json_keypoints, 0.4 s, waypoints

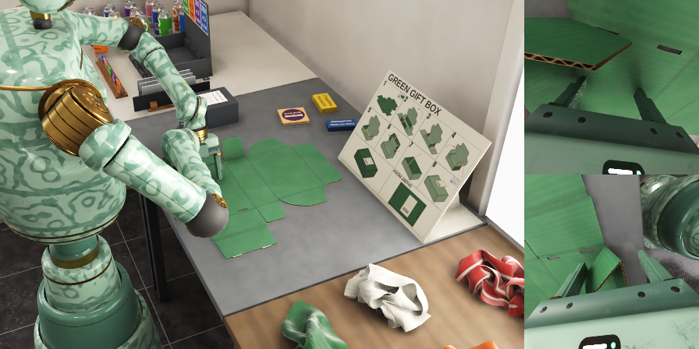R 311 -53 855, 11 1 -99, -99 3 -11, 91. L 387 84 837, -1 -28 -96, 100 -2 0, 86. Base. Camera -75 -1302 1903, 34 73 -59, 90 -43 -1
{"right": {"points": [298.3, -54.6, 974.7, 366.4, -54.3, 861.4, 256.1, -51.5, 849.4]}, "left": {"points": [387.4, 117.4, 952.3, 439.5, 83.1, 837.0, 334.0, 84.8, 837.1]}, "base": [0.0, 0.0, 0.000]}

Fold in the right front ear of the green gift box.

{"right": {"points": [302.6, -46.9, 975.1, 337.1, -45.7, 858.8, 302.2, -44.8, 853.8]}, "left": {"points": [387.3, 117.6, 947.1, 438.7, 83.4, 831.5, 333.2, 85.2, 832.2]}}
